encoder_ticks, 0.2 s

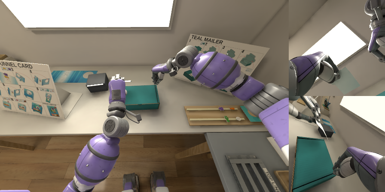R joints 80 43 -61 97 68 -60 2, 545 -104 921, -4 3 -100, 71 70 0, 0, tips 15 43 124, 21 53 126, 4 50 125, -12 51 122. L joints 16 12 -31 125 -69 -38 66, 492 78 991, 88 3 -47, -47 -2 -88, 0, tips 14 -43 123, 19 -53 125, 4 -54 124, -12 -50 120. Torso joints 453. Base. Camera 150 -5 1329, 59 -4 -80, -7 -100 0
2957,2532,1350,3146,2821,1369,2074,0,15,43,124,21,53,126,4,50,125,-12,51,122,2228,2185,1693,3470,1260,1615,2796,0,14,-43,123,19,-53,125,4,-54,124,-12,-50,120,453,0,0,2048

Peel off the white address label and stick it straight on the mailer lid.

2956,2532,1350,3146,2821,1370,2074,0,15,48,123,21,51,125,4,49,124,-12,51,122,2289,2176,1557,3443,1212,1510,2809,0,17,-60,116,19,-39,119,5,-48,122,-12,-49,120,453,0,0,2048
